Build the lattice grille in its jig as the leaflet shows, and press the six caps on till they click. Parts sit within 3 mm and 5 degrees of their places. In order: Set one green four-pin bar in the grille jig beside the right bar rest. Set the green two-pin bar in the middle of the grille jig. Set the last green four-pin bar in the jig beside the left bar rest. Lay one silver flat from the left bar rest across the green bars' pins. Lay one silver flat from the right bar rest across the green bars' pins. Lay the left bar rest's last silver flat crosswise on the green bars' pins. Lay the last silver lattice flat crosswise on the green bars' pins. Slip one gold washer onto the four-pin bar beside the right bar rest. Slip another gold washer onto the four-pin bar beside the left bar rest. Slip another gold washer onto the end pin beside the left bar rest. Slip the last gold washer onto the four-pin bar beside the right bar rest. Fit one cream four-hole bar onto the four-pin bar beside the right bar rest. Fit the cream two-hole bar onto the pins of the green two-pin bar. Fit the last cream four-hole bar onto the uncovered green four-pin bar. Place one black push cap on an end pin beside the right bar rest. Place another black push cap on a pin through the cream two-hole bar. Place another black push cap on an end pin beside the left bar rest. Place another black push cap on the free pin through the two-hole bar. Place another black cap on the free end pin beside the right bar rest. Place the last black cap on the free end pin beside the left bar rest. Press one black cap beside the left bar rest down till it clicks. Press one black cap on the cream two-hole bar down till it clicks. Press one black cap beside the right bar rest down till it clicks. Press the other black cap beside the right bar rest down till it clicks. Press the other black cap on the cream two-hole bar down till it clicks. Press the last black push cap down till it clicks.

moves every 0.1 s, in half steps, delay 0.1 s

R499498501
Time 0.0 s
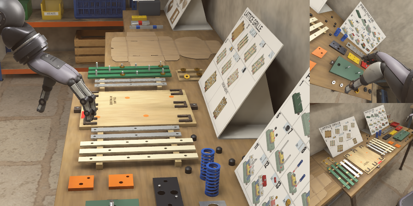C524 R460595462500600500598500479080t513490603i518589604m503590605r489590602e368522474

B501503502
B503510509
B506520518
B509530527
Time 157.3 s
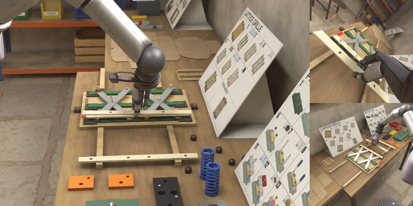C524 R489638557489599499495500600016t514524605i518553606m504553606r490553603e444545539

R489498647500496500500
R489496647500496500500
R489498644500496500500
R492504626
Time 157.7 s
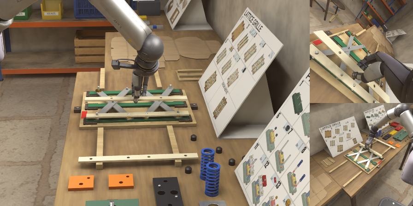C524 R488638581489599499492501600016t514524605i518553606m504553606r490553603e446543550

R493512600501498501500
R495520563
R497524532
hold
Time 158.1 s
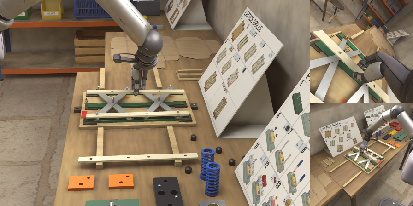C524 R488640597488599499491500600016t514524605i518553606m504553606r490553603e448544559

R497508503
hold
hold
hold
hold
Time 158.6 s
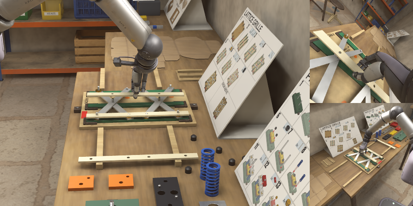C524 R487642598488599499491500600016t514524605i518553606m504553606r490553603e449546559

Rt500521493r500497499
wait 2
R500502503500498497500
R500508503500496497500
R500512503500496497500
R499512501e505508509
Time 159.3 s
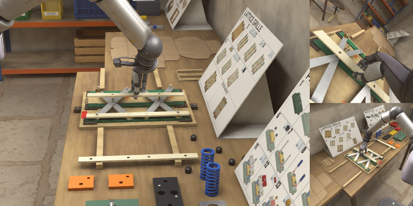C524 R488643598489599499491500600016t514524605i518553606m504553606r490553602e450546559

R497508503
hold
hold
hold
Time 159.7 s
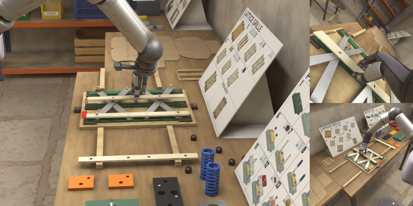C524 R488645598489599499489500599017t514524605i518553606m504553606r490553602e450547560

hold
hold
hold
Rt499521493
